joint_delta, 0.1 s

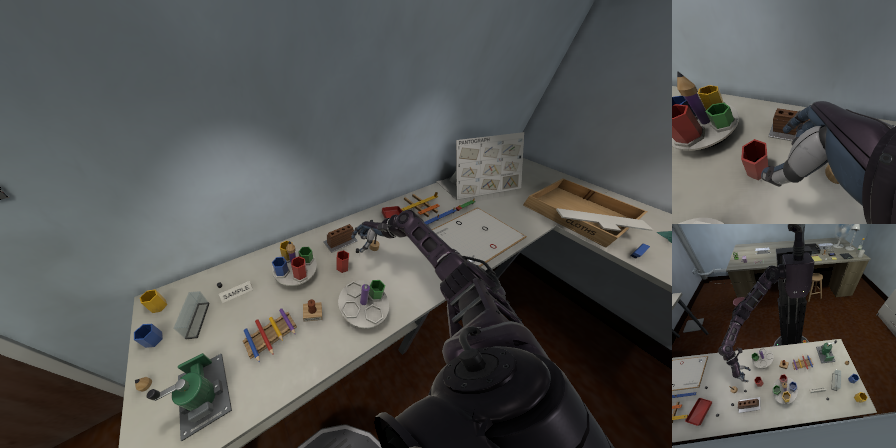R joints 29 49 -19 55 95 -51 -12, 549 -386 132, 9 58 -81, 99 -16 0, 38, tips 13 5 104, 12 74 105, 5 36 62, -8 34 55, -18 33 50. Torso joints 761. Base. Head -31 42. Camera 123 -46 709, 64 -38 -67, -51 -86 0

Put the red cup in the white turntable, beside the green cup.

R509477494478492510487503t500498500i500502500m500500500r500500499l500500500 B500500500
